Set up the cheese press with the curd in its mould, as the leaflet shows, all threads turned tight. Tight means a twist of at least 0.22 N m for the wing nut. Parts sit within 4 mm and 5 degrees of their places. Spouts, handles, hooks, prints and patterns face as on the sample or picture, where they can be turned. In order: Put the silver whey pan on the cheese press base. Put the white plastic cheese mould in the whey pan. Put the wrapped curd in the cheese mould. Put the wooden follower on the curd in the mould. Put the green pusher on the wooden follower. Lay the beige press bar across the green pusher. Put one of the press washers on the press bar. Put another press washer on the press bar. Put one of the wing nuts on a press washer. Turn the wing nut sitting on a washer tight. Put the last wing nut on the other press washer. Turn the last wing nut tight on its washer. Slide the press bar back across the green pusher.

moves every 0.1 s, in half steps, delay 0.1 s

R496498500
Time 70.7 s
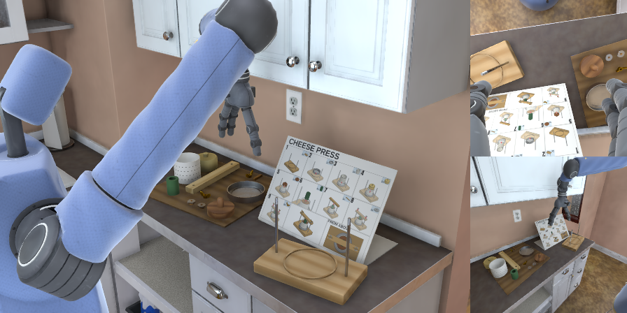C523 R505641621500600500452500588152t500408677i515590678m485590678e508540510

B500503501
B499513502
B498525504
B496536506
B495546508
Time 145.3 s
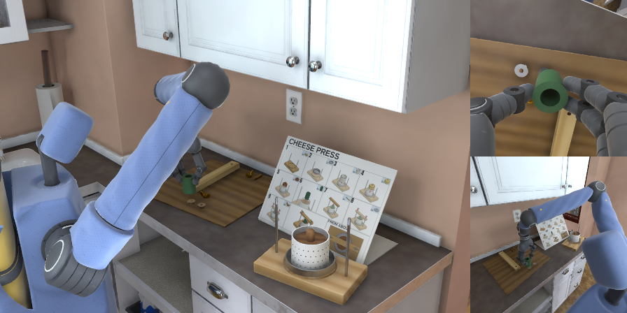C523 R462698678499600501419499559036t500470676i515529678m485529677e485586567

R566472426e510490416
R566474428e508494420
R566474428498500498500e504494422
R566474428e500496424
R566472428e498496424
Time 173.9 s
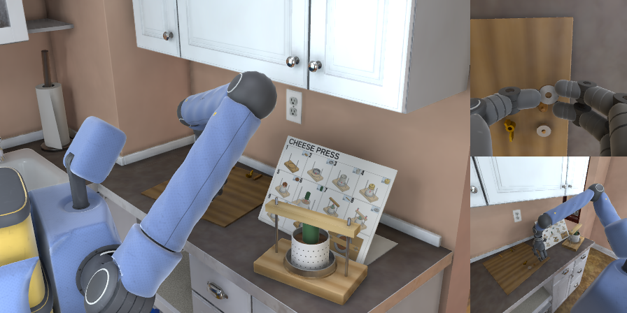C523 R479709659500600501427500432015t500479659i515516660m485516660e514589553

R554450426498518500500e523484410
R554452426498518500500e518484412
R554452426498520500500e513484410
R554452424498520500500
R552450426498522500500
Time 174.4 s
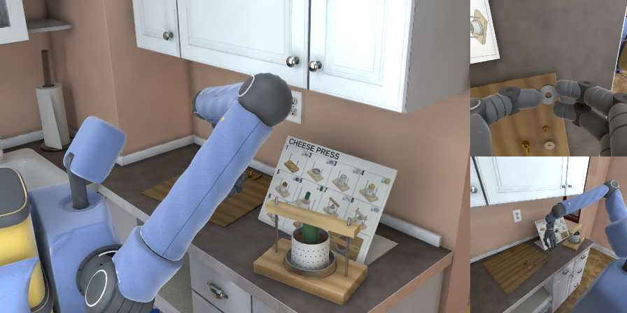C523 R495696637500600501416500446015t500479659i515516660m485516660e519584526

R550448426496526498500
R548446426496526498500e490486418
R550446426498524498500e488486416
R552446426498522500500e488490418
R552448428498520500500e484492426
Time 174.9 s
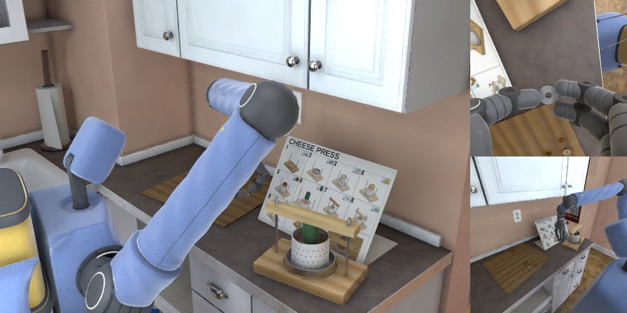C523 R510682616500600501406500467015t500479659i515516660m485516660e518582501

R554450428498518498500e480492430
R550452432498514498500e480494438
R544456438496514500500e478492448
R534466452496512498500e466482464
R522476470498508498500e458476478
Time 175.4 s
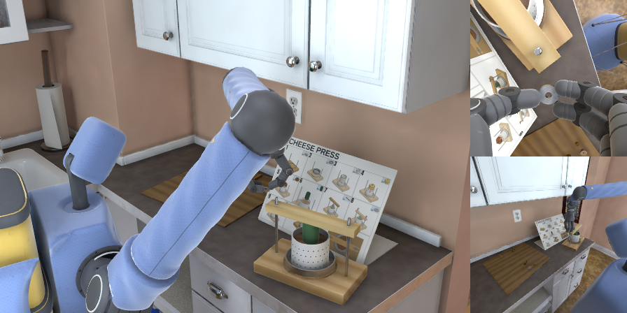C523 R524670597499600501402499482015t500479659i515516660m485516660e511580483

R508486488e472482490
hold
hold
hold
R504502486
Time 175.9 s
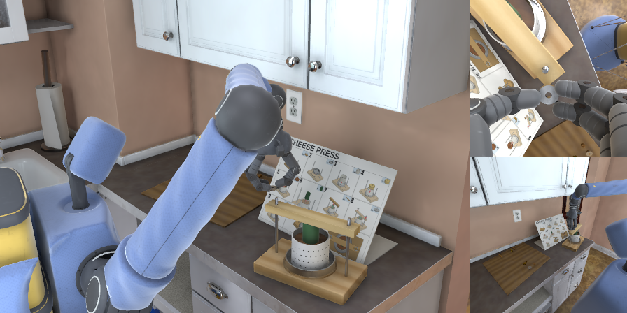C523 R526668594500600500401500484015t500479659i515516660m485516660e507577482

R508506474
R508508470
R508510474
R502512486
R498512498
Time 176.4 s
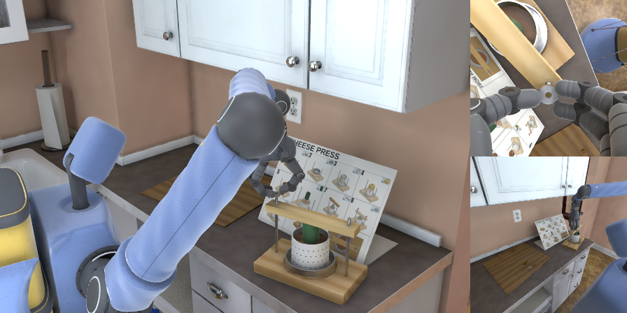C523 R529670587500600501401500484015t500479659i515516660m485516660e509580476

R496506504
R496502502
hold
hold
R498504500
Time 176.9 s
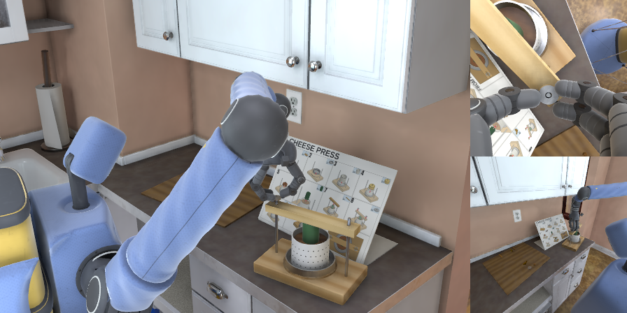C523 R529672587500600500401500484015t500479659i515516660m485516660e510580476

R498510502
R496514502
R496512500e504504498
R498506500
hold
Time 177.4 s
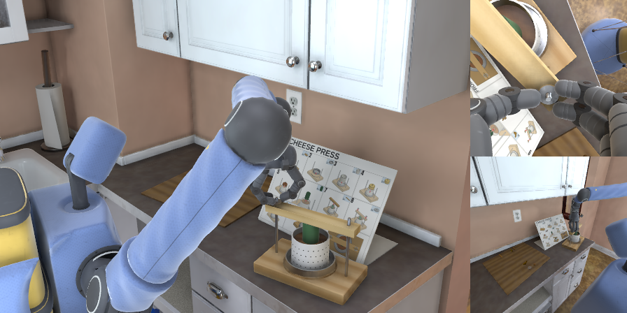C523 R529675587500600500401500484015t500479659i515516660m485516660e511581476

hold
Rt500503499m500497498
Rt500501499i500499499m500499499
Rt500499500i500501500m500501500
Rt500498500i500502500m500502500
Rt500496500i500504500m500504500
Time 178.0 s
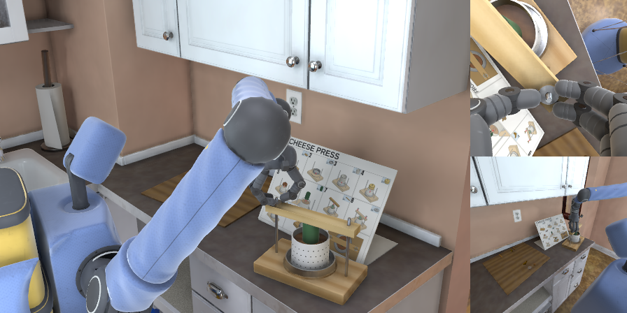C523 R529676587500600500401500484015t500479659i515517660m485517660e511581476

Rt500494500i500507500m500508500
Rt500494500i500509500m500509500
hold
hold
hold
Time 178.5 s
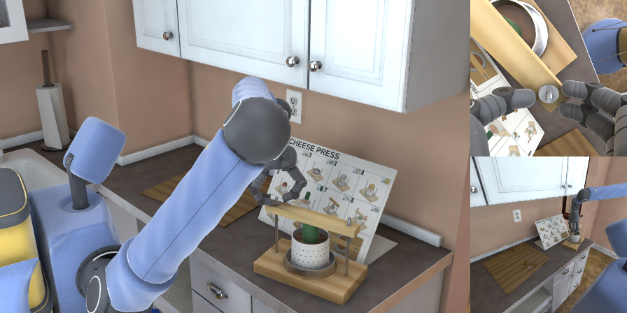C523 R529675587500600500401500484032t500472659i515526660m485526660e511581476

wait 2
R496496502
R496482502
R496470500
R494468502
R492472508
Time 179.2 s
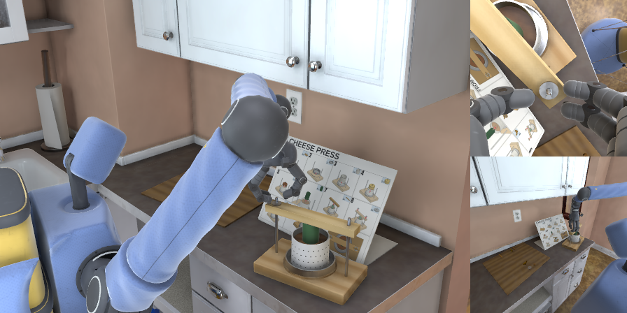C523 R529672587500600500401500484033t500471659i515527660m485527660e509580476

R486486524
R474502540
R462514560e510496550
R452522574e512498562
R446530580e520504568
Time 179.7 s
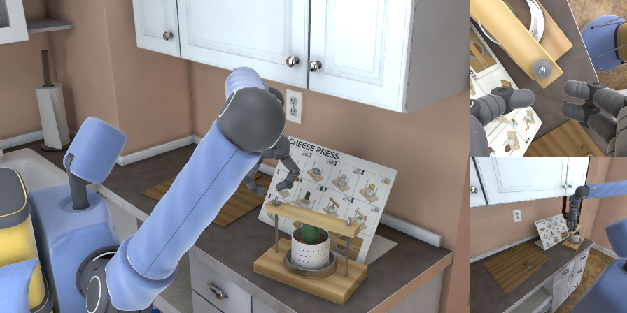C523 R523671598500600500401500484033t500471659i515527660m485527660e510578488

R442534584e524506574
R442536582e522508576
R440536582e520512576
R440536580e518514578
R438538578e516514580
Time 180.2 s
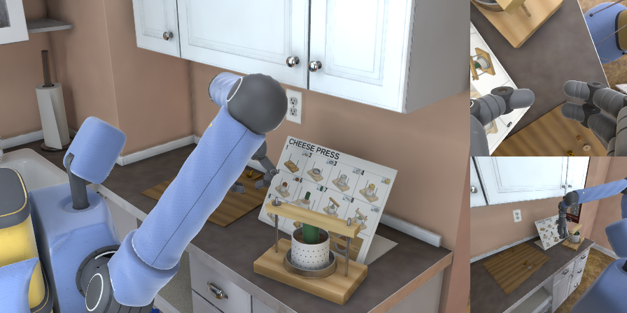C523 R507682621500600499401500484033t500471659i515527660m485527660e513579511

R436540578e512516582
R436540576e510518584
R436540576e506520584
R436540574e502522586
R436540574e498524588
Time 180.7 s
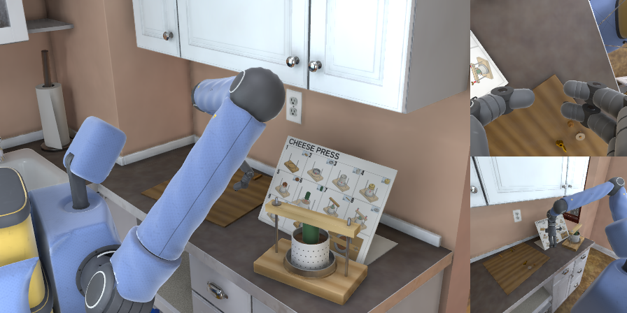C523 R490693642500600499401500484033t500471659i515527660m485527660e513582537

R436540576e491524590
R436544576e487526590
R436542576e484526588
R436542576e481528590
R438542574e478530588
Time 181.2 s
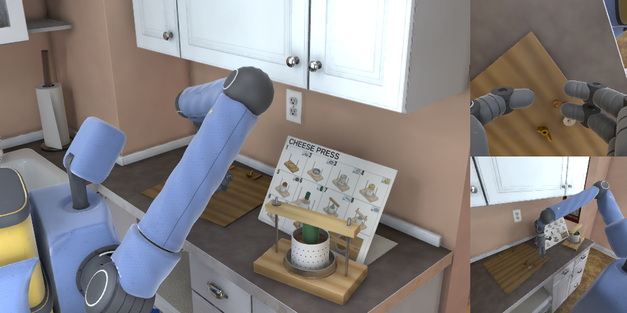C523 R473706663500600499401500484033t500471659i515527660m485527660e507589563

R444540570e476532580
R448536564e476530572
R460526548e480524554
R474518532e488518534
R486508514
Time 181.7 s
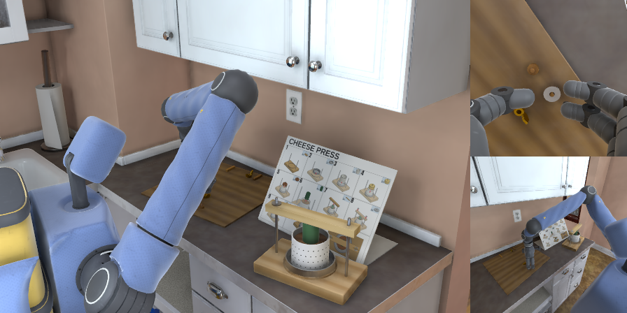C523 R460716680500600499401500484033t500471659i515527660m485527660e500595581

hold
R498498498
hold
R498500500
R498508500
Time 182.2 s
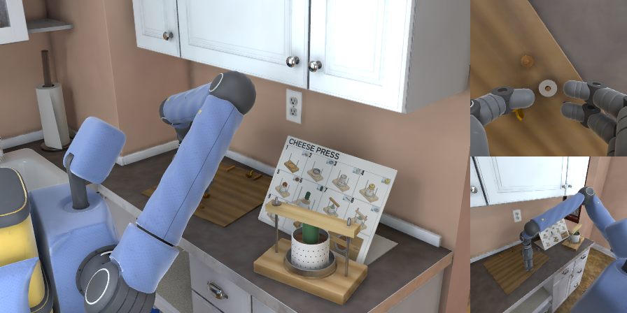C523 R459716681500600500401500484033t500471659i515527660m485527660e500595581

R500518498
R500524498
R498522498
R498512500
R498502500
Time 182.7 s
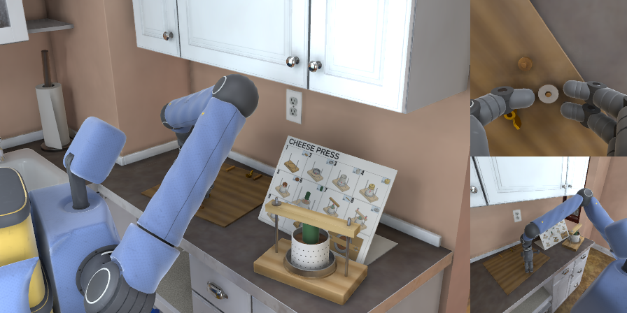C523 R459722681500600500401500484033t500471659i515527660m485527660e502598583

hold
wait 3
Rt500507500i500495500m500495500
hold
Rt500506500i500495500m500495500
Rt500503500i500495500m500495500
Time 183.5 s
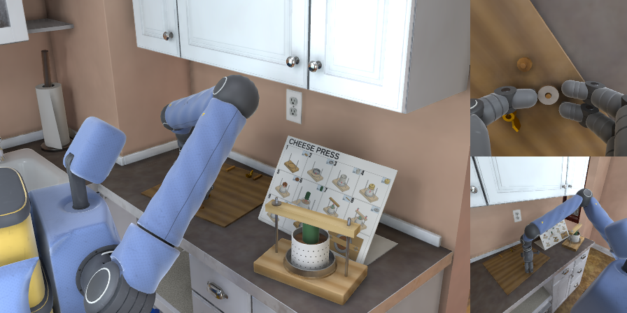C523 R459722681500600500401500484024t500477659i515523660m485523660e502598583

Ri500495500m500495500
Rt500502500i500495500m500495500
Rt500503500i500495500m500495500
Rt500504500i500495500m500495500
Rt500500499i500499500m500499500
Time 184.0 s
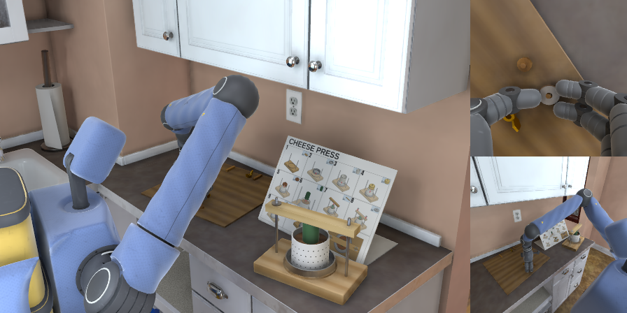C523 R459722681500600500401500484015t500479659i515517661m485517661e502598583

Rt500501498i500498498m500498498
Rt500503497i500497498m500497498
Rt500505497i500497498m500496498
R498494500m500497498
R498486500t500506497i500496498m500496498
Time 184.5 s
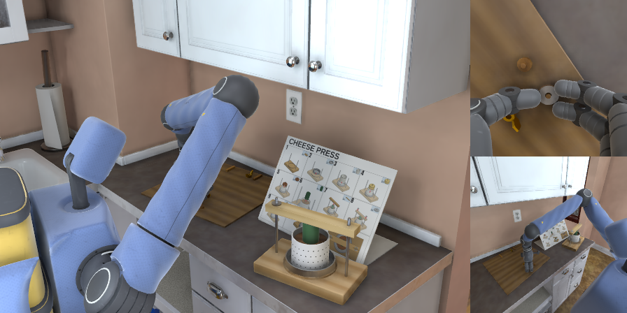C523 R459722681500600500401500484015t500479659i515516660m485516660e502598583

R502480494
R510478484
R524474470500498500500
R540466454e524476444
R552460438500498500500e530472426
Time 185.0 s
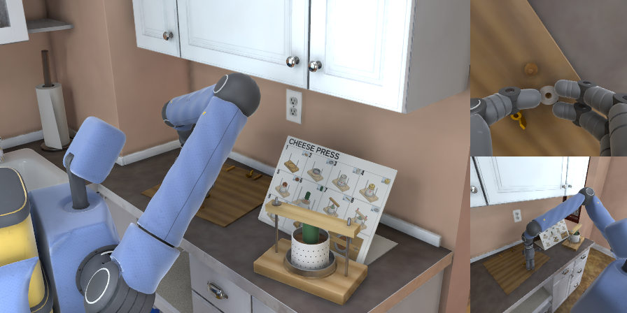C523 R463716676500600500401500483015t500479659i515516660m485516660e505594574

R560456428e534472416
R566456424500498500500e533474410
R566456426498496500500
R564456426498496500500
R564456428
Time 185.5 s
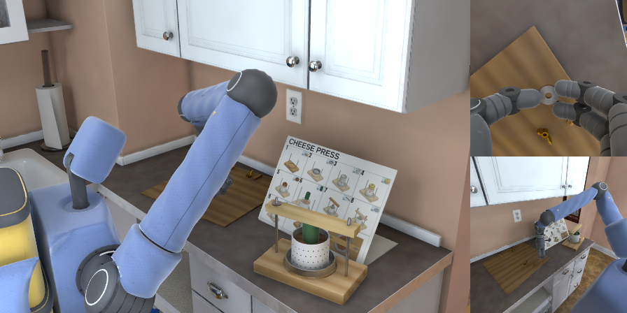C523 R481705656500600501402500480015t500479659i515516660m485516660e514587548

R564454426498498498500e511478410
R562454428498496498500e500476414
R562452430498494498500e498480414
R564452430e498482416
R564448430498496500500e492482418
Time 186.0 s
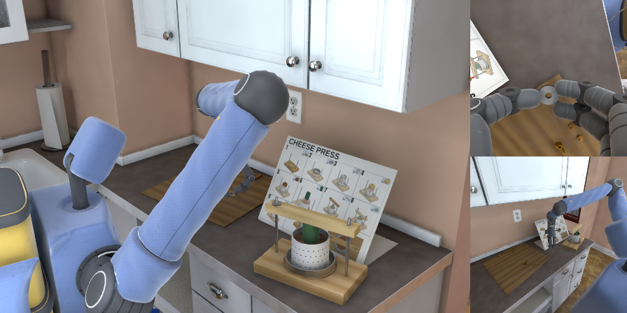C523 R500692635500600501403500477015t500479659i515516660m485516660e516581522

R562446432498494500500e488482422
R562446432498494498500e482484426
R562444432498492498500e478484430
R562446432498492498500e476484434
R562450430498492498500e474486440
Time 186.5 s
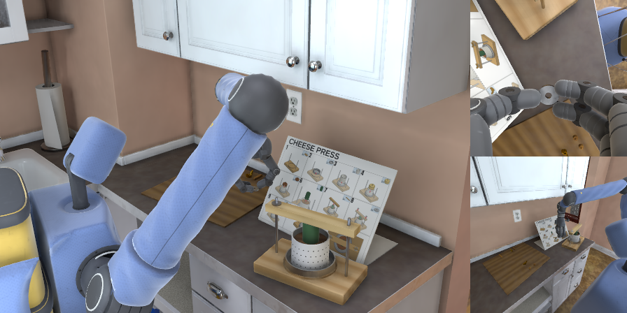C523 R518678616499600501404500471015t500479659i515516660m485516660e511577499

R564454428498490498500e474488442
R566460424498490498500e474490444
R566468422498492498500e478494448
R564478422498492498500e482498452
R564484420498492498500e486500454
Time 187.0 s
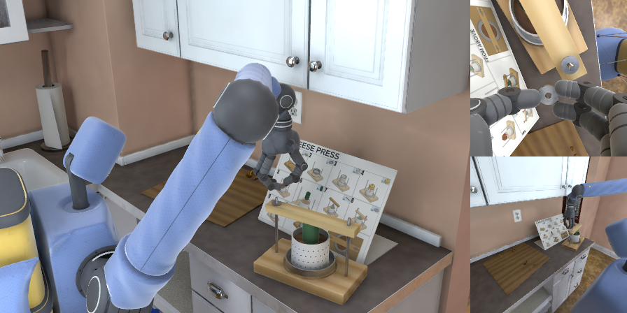C523 R536667594499600501407500463015t500479659i515516660m485516660e505576482

R566490418498492498500e490504454
R566496416498492498500e492506458
R566500416496492498500e494508460
R562502420498492498500e496508464
R558504426498494498500
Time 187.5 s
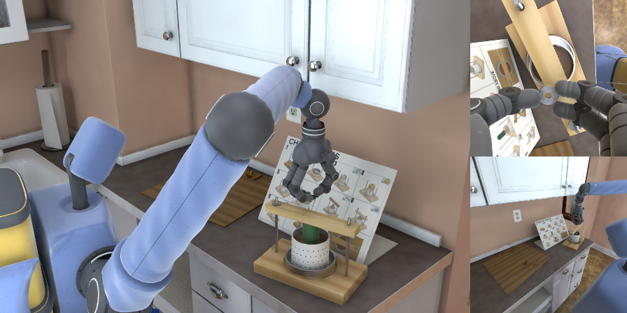C523 R555666570499600501411500455015t500479659i515516660m485516660e503578468

R546504440498494498500
R532502458
R518500476496496498500
R506498492
R498498500498500498500
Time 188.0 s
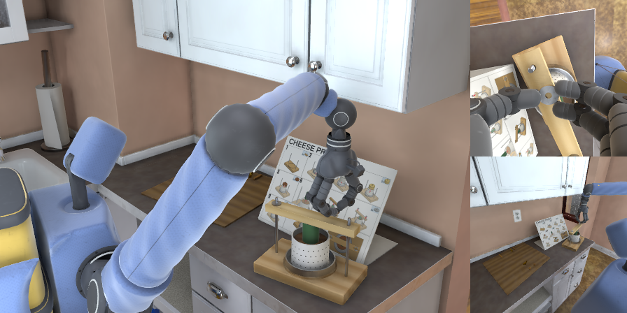C523 R565668558499600500413499451015t500479659i515516660m485516660e503580464

hold
R498496500
hold
hold
R496496504
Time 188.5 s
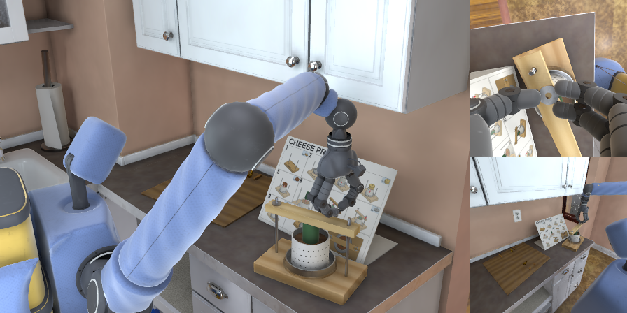C523 R565668558500600500413500451015t500479659i515516660m485516660e503579464

hold
hold
hold
R510500496
R522504494
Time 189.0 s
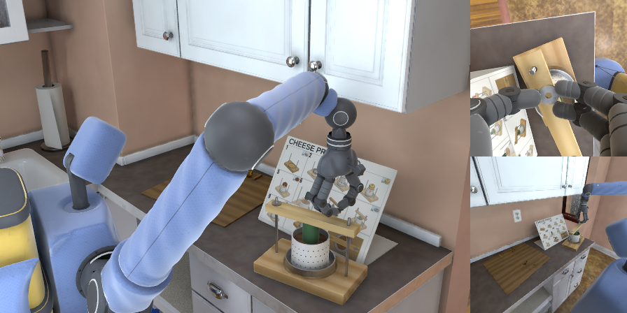C523 R566668557500600500413500451015t500479659i515516660m485516660e503579465

R528506494
R530506492e510506504
R522506494500500498500e508506502
R512506496e510508500
R504508500e510508496
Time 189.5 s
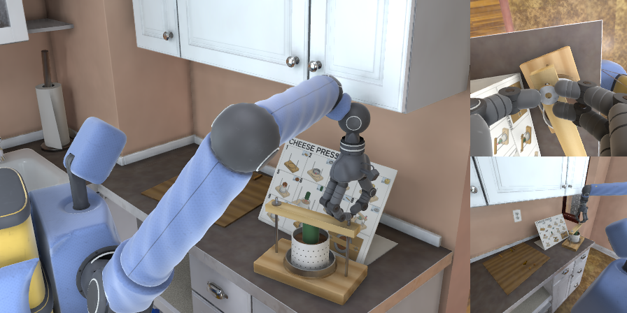C523 R573670555500600500413500451015t500479659i515516660m485516660e506581466

R500510502
hold
R496500500
hold
hold
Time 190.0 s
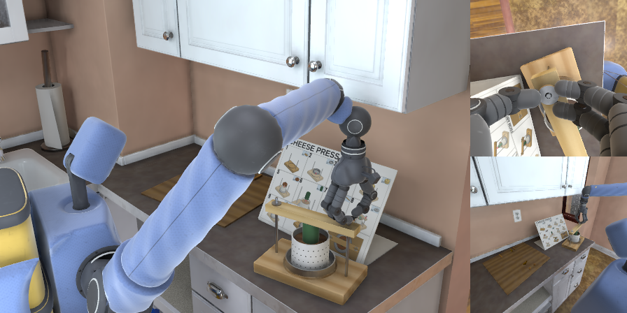C523 R574672555500600500413500451015t500479659i515516660m485516660e506581465

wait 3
R496498500
hold
hold
R496504500
R496510500
R496512500
R496512500
hold
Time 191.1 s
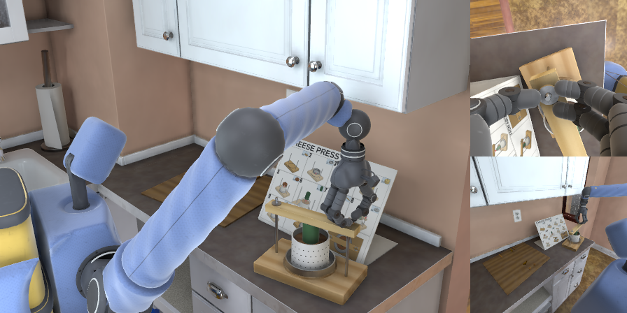C523 R574675555500600500413500451015t500479659i515516660m485516660e508583464

hold
hold
Rt500503499i500498499m500498499
Rt500500499i500501500m500501500
Rt500498500i500502500m500502500
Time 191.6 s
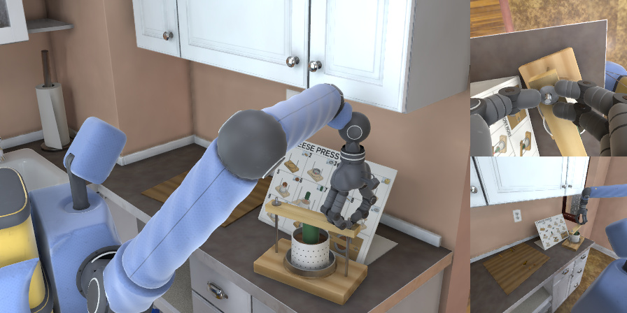C523 R574676555500600500413500451015t500479659i515516660m485516660e508583464

R498498500t500497500i500503500m500503500
Rt500496500i500505500m500504500
Rt500493500i500509500m500510500
Rt500495500i500508500
R496496502m500506500
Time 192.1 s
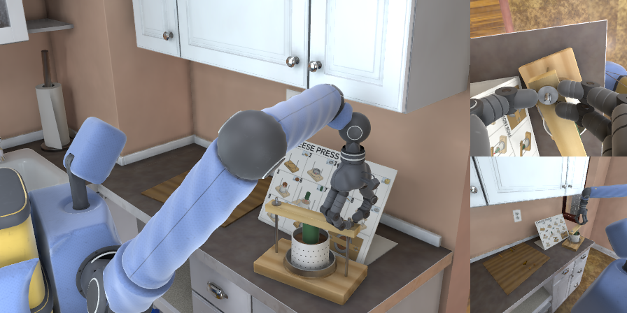C523 R574676555500600500413500451028t500473659i515523660m485523660e508583464

hold
hold
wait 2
R498490502
R498478502
R496468500
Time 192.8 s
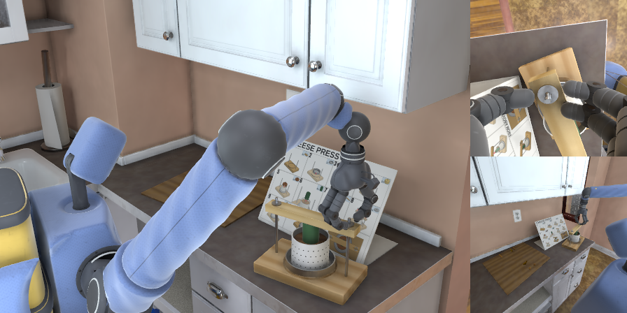C523 R574675555500600500413500451033t500471659i515527660m485527660e507582465

R496466500
R496468500
R498470502e488488512
R498476502e490490512
R496486502
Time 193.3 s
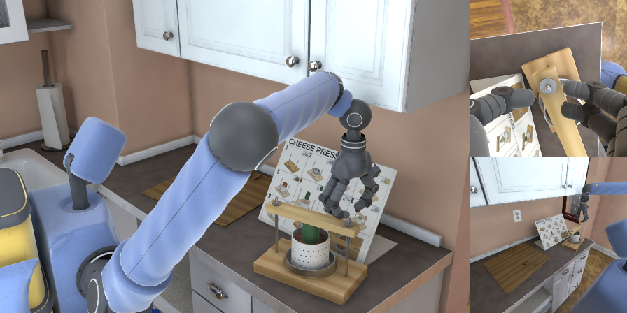C523 R574667555500600500413500451033t500471659i515527660m485527660e503579467

hold
hold
hold
Rt500493507i500508507m500508507
Rt500474518i500527517m500527517
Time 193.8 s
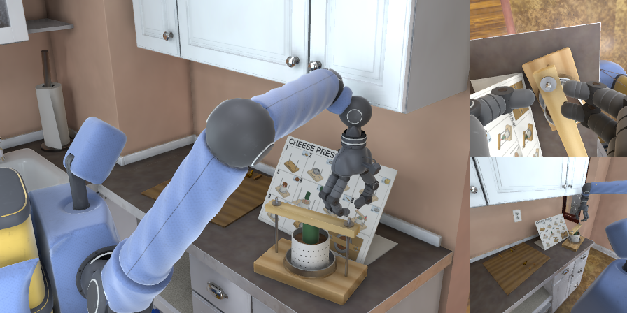C523 R574666555500600500413500451036t500469660i515528662m485528662e503579467

Rt500457519i500549518m500549518
Rt500451511i500553510m500553510
Rt500467502i500536501m500536501
Rt500479497i500517498m500517498
hold
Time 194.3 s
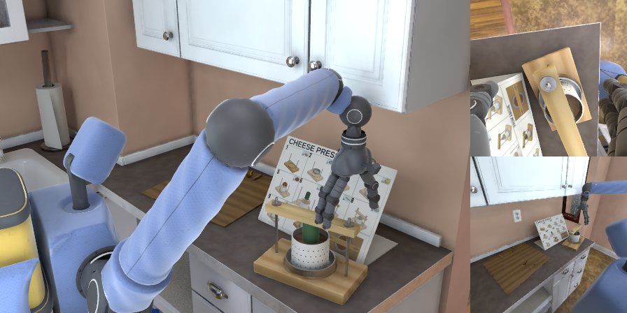C523 R574666555500600500413500451152t500413678i515589679m485589679e503579467

hold
R484494512t500503500i500496500m500496500
R470490524t500512500i500488500m500488500
R454486540
R438486554t500509499i500490499m500490499
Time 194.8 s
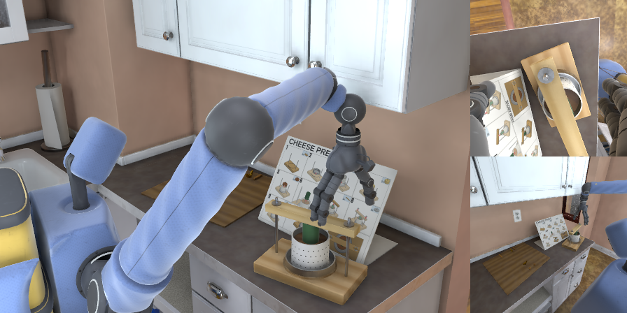C523 R568664560500600500413500451139t500418677i515580679m485580679e502578469

R428486566t500507499i500490499m500490499e494490520
R424486572t500506500i500489500m500489500e494488526
R422486574t500506500i500488500m500489500e498490528
R424490574502498502500t500507500i500488500m500488500e502494530
R426494576t500507500i500488500m500489500e506496532
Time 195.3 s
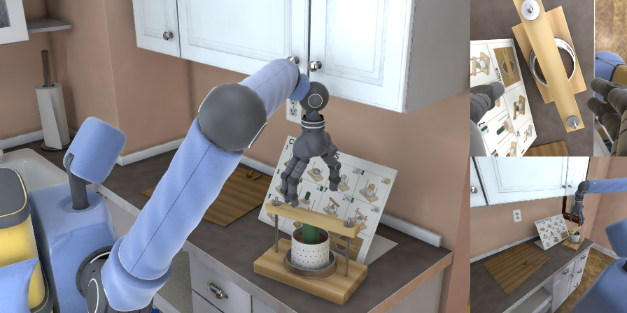C523 R548662580501600499413500451112t500429677i515563678m485564678e500574477

R426498578t500508500i500488500m500488500e510496538
R428504580t500508500i500488500m500488500e514498542
R430508582t500509500i500488500m500488500
R434514582t500509500i500488500m500488500
R438522584t500510500i500488500m500488500
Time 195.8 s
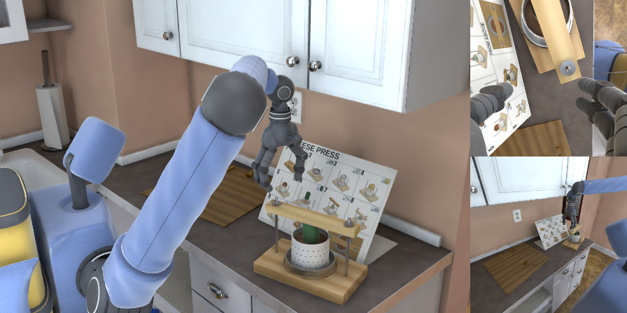C523 R529664602501600499413500451082t500441677i515545678m485546678e502572491

R442528586t500509500i500488500m500488500e524508562
R444534584t500510500i500490500m500489500e522510566
R446538584502498500500t500511500i500495500m500495500e526516568
R450542584t500512500i500497500m500496500e526518572
R452544586t500512500i500498500e526520578
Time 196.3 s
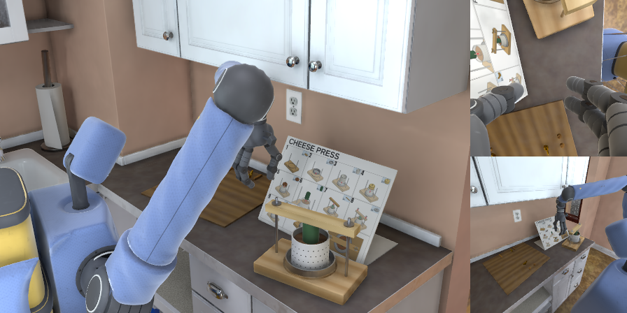C523 R514674625501600499413500450053t500457677i515533678m485533678e507574512

R454546586t500501499i500497499m500497499e524522580
R454546584t500504499i500495499m500495499e518524580
R452546582i500499500m500499500e514524582
R452546582t500508499i500497500m500497500e510526584
R450544582t500511498i500495499m500494499e506526586
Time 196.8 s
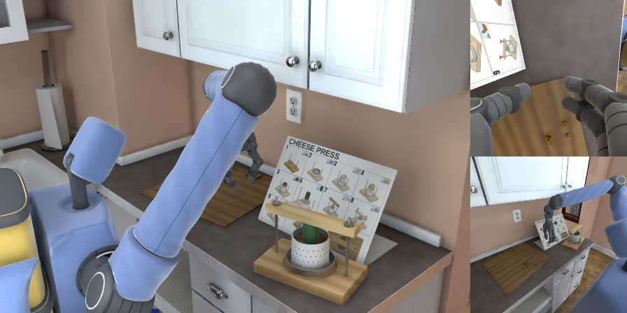C523 R502688648501600499414500450042t500465676i515529678m485530678e509580536

R450544582t500500501i500501500m500501500e502528586
R448542584502498502500t500498501i500504500m500504500e496528586
R446540582i500505501m500505501
R444540582
R444538582
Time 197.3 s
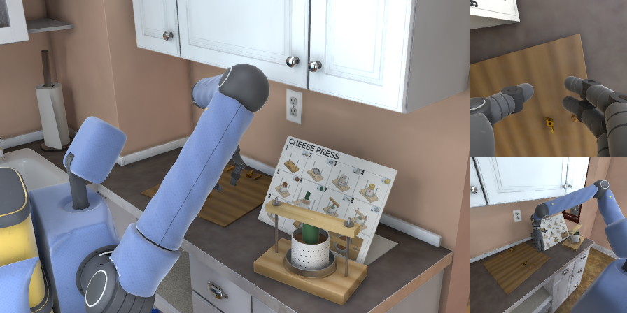C523 R488700671500600499414499449041t500467676i515531678m485531678e506587561

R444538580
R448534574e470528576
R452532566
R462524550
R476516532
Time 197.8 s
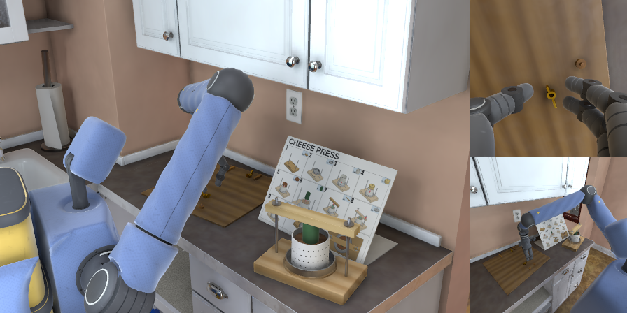C523 R474709690500600499414499449042t500467676i515532678m485531678e498594582

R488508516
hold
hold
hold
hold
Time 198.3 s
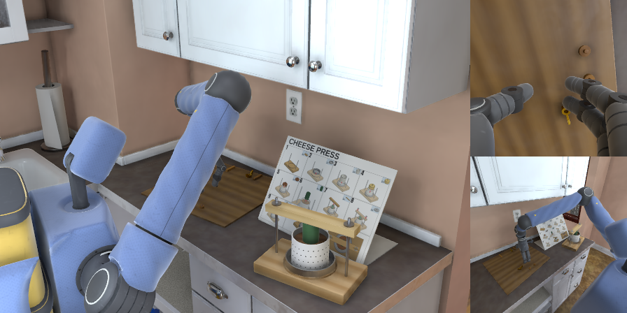C523 R473711692500600500414500449042t500467676i515532678m485531678e497595584

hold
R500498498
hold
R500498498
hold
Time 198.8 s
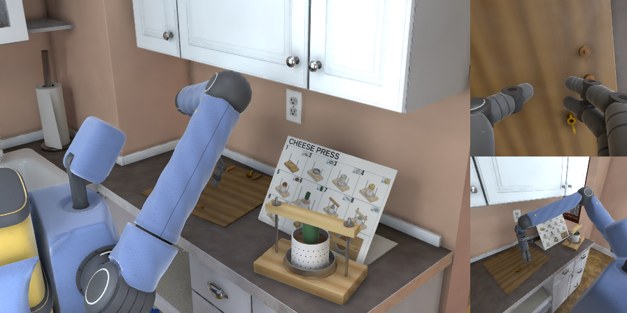C523 R473711692500600500414500449042t500467676i515532678m485531678e497595584

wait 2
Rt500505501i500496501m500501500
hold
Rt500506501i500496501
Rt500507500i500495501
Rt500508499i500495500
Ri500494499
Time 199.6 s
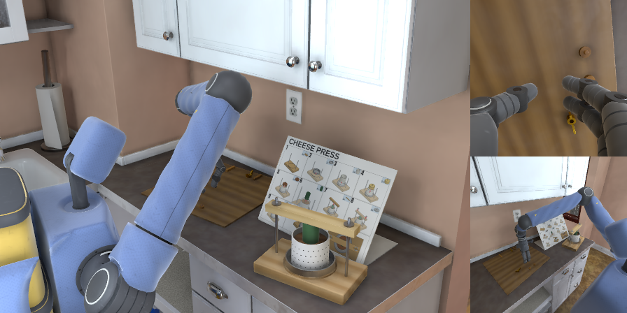C523 R474711692500600500414500449031t500475677i515526679m485532678e497595584

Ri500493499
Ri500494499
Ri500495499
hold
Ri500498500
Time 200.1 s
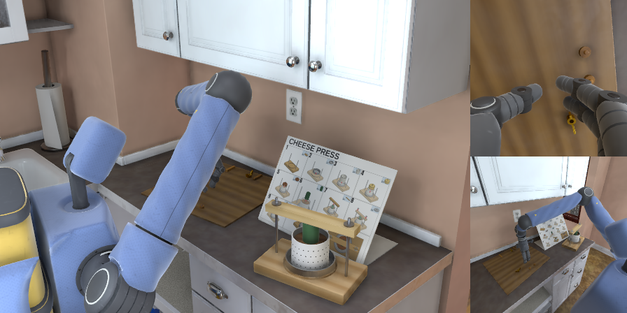C523 R474711692500600500414500449023t500480676i515517678m485532678e497595584

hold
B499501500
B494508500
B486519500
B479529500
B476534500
